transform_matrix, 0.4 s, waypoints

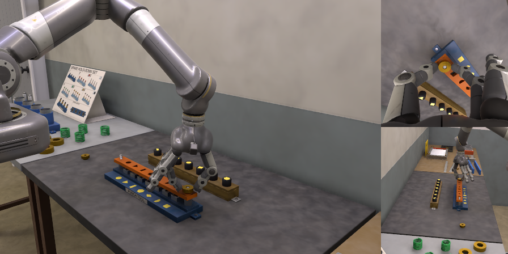R 457 -253 943, -5 6 -100, -71 70 7, 31, tips 0 -27 175, 30 103 174, 0 27 178, -30 103 173. Camera -182 -915 1382, 67 69 -29, 71 -70 0
matrix: -0.706 -0.706 -0.049 0.457 -0.708 0.704 0.056 -0.253 -0.005 0.075 -0.997 0.943; gripper: 0.031; thumb: 0.000 -0.027 0.175; index: 0.030 0.103 0.174; middle: 0.000 0.027 0.178; ring: -0.030 0.103 0.173

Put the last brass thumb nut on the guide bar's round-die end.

matrix: -0.707 -0.705 -0.049 0.457 -0.707 0.705 0.057 -0.253 -0.005 0.075 -0.997 0.943; gripper: 0.038; thumb: 0.000 -0.031 0.176; index: 0.030 0.121 0.160; middle: 0.000 0.030 0.178; ring: -0.030 0.116 0.164
